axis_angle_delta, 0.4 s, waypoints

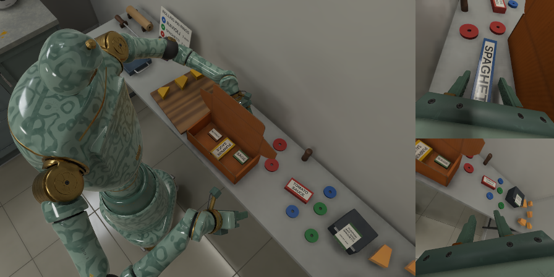R 538 -200 235, 60 39 -70, 78 -10 61, 40. L 550 265 37, 47 -53 -71, -75 -66 1, 63. Base. Camera 480 -458 1227, -7 46 -88, 99 13 -1

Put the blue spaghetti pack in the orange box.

right position: 0.0 0.0 0.0
left position: 1.0 -1.0 -1.9; rotation: 0.34 -0.93 0.14 0.3
base: 0.0 0.0 0.0
